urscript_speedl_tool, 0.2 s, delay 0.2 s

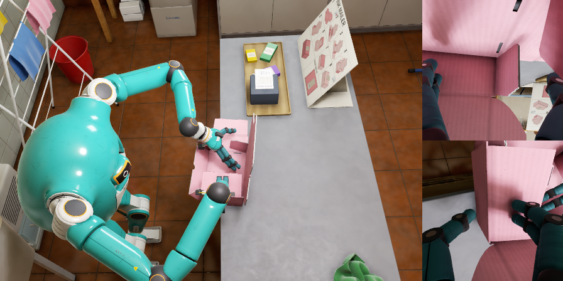R -52 1287 604, 2 91 42, 5 -42 91, 52, tips 0 -34 146, 12 35 147, -12 36 147. L -1 1334 820, 71 71 0, 0 -1 100, 126, tips 0 87 137, 12 -84 142, -12 -83 142. Base. Camera 1386, -6 84 54, 100 7 0

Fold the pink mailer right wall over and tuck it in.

speedl(in_tool([0.000, 0.000, 0.000, 0.00, 0.00, 0.00]), a=5) # right
rq_move(151) # right
set_thumb([0.000, 0.000, 0.000]) # right
set_index([0.000, -0.009, 0.000]) # right
set_middle([0.000, 0.000, 0.000]) # right
speedl(in_tool([0.000, 0.000, 0.000, 0.00, 0.00, 0.00]), a=5) # left
rq_move(0) # left
set_thumb([0.000, 0.000, 0.000]) # left
set_index([0.000, -0.010, -0.009]) # left
set_middle([0.000, -0.001, -0.005]) # left
set_base([0.000, 0.000, 0.00])
